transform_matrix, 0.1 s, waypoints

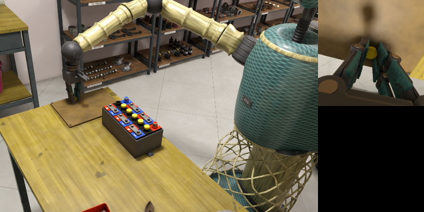R 858 -419 29, 0 0 -100, 95 30 0, 18. Base. Camera 999 797 835, -36 -74 -57, -92 37 11
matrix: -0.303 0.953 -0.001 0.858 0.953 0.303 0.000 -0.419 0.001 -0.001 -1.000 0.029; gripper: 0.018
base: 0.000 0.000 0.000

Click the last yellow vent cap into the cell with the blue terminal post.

matrix: -0.312 0.950 0.004 0.857 0.950 0.312 0.001 -0.418 -0.001 0.004 -1.000 0.045; gripper: 0.000
